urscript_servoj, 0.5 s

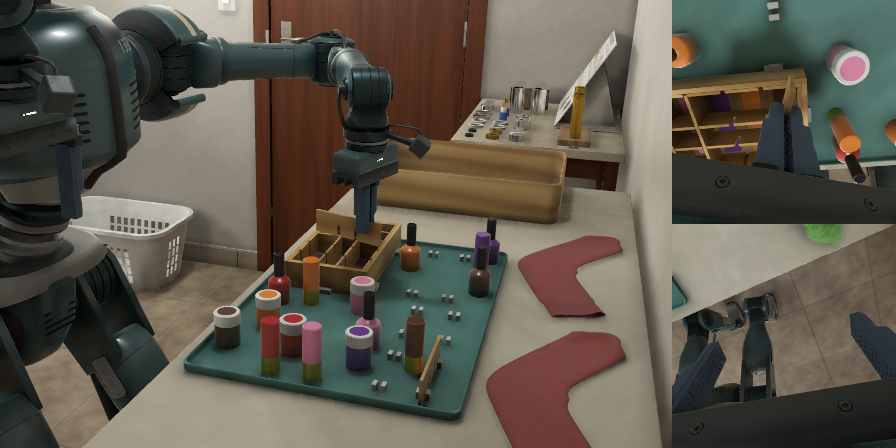R joints 117 76 -89 128 -67 107 -124, 310 -301 270, 0 0 -100, 0 -100 0, 110. L joints 86 60 -87 116 -93 90 47, 410 249 117, 1 0 -100, -15 -99 0, 3. Torso joints 382. Base. Camera 886 -786 520, -43 84 -33, 89 46 2
servoj([2.0467, 1.3252, -1.5487, 2.2304, -1.1695, 1.8728, -2.1726]) # right
rq_move(0) # right
servoj([1.4953, 1.0408, -1.5215, 2.0204, -1.6204, 1.5690, 0.8240]) # left
rq_move(247) # left
set_torso([0.382])
set_base([0.000, 0.000, 0.0000])

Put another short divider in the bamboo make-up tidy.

servoj([1.4267, 1.2695, -1.5314, 2.1099, -1.6659, 1.5099, 0.9940]) # left
rq_move(255) # left
